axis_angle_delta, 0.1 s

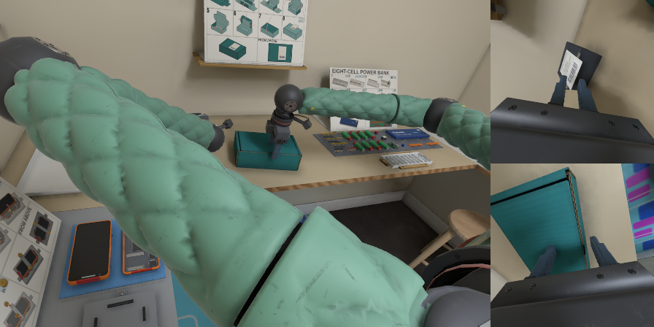R 778 -202 80, 16 -7 -98, -87 46 -17, 66. L 969 8 101, 91 -24 -35, -37 -3 -93, 22. Base. Camera 122 426 600, 66 -51 -56, -54 -83 13

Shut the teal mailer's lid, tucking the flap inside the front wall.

right position: 0.0 0.0 -0.4; gripper: 6.6
left position: 0.9 0.1 -1.1; rotation: 0.96 -0.26 -0.12 6.1
base: 0.0 0.0 0.0
